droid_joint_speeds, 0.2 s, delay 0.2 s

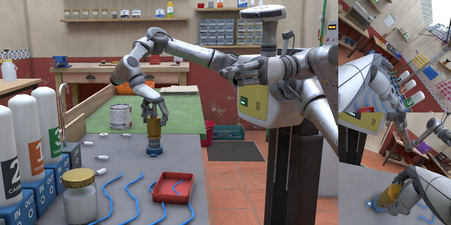R joints 106 44 -111 84 -22 63 84, 554 -10 131, 0 -2 -100, -60 80 -1, 63, tips 12 11 134, 26 91 136, 7 90 136, -11 44 71. L joints 9 57 52 134 -120 78 -76, 484 420 366, 83 -55 -11, -56 -83 0, 73, tips 9 10 133, 17 -112 134, 7 -47 81, -11 -44 72. Torso joints 667. Base. Camera 901 1162 457, -32 -92 -23, -94 33 -1

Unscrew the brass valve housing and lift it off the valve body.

[0.70, 0.09, -0.83, 0.77, -0.11, -1.60, 1.80, 0.42, 0.003, 0.011, 0.000, -0.001, -0.012, 0.000, 0.000, -0.012, 0.004, 0.000, 0.000, 0.000, 0.00, 0.00, 0.00, -0.01, 0.00, -0.01, -0.01, 0.29, 0.000, 0.000, 0.000, 0.000, 0.000, 0.000, 0.000, 0.000, 0.000, 0.000, 0.000, 0.000, 0.000, 0.000, 0.000, 0.00]
